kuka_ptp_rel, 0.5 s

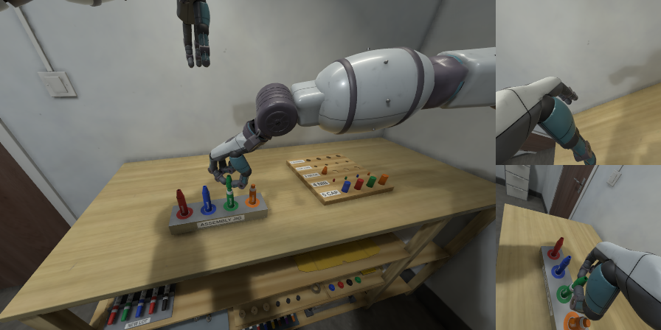R joints -15 121 57 128 85 -48 36, 633 -149 961, -1 0 -100, 81 58 -1, 7, tips 24 37 133, 27 73 135, 9 56 79. L joints 148 6 -71 69 70 -100 58, 819 -144 1276, 0 0 -100, -100 0 0, 119, tips 22 14 152, 30 -130 154, 6 -130 154. Torso joints 290. Base. Camera 257 -37 1263, 78 -36 -52, -41 -91 0

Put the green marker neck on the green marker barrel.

R: PTP_REL {A1 -1.09, A2 0.14, A3 -1.03, A4 0.49, A5 -2.51, A6 1.17, A7 1.43}
R: GRIP(0.0)
